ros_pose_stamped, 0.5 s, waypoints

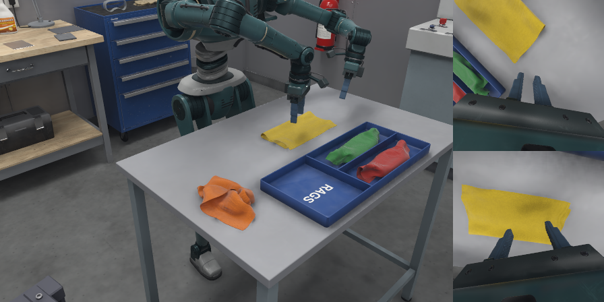R 411 -14 77, -1 1 -100, 38 -93 -2, 66. L 437 214 92, 0 -30 -95, -50 83 -27, 21. Base. Camera 1201 -1049 665, -65 58 -49, 67 74 -2
right_pose: {position: {x: 0.4112, y: -0.0142, z: 0.0775}, orientation: {x: -0.981, y: -0.193, z: 0.004, w: 0.008}}
right_gripper: {position: 0.0662}
left_pose: {position: {x: 0.4374, y: 0.2137, z: 0.0917}, orientation: {x: 0.254, y: -0.955, z: 0.150, w: 0.037}}
left_gripper: {position: 0.0210}
base: {forward: 0.0000, left: 0.0000, turn_left: 0.000}

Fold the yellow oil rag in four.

right_pose: {position: {x: 0.3967, y: 0.0166, z: 0.0550}, orientation: {x: -1.000, y: -0.003, z: 0.006, w: 0.006}}
right_gripper: {position: 0.0742}
left_pose: {position: {x: 0.4375, y: 0.2136, z: 0.0918}, orientation: {x: 0.254, y: -0.955, z: 0.150, w: 0.037}}
base: {forward: -0.0001, left: -0.0002, turn_left: 0.000}
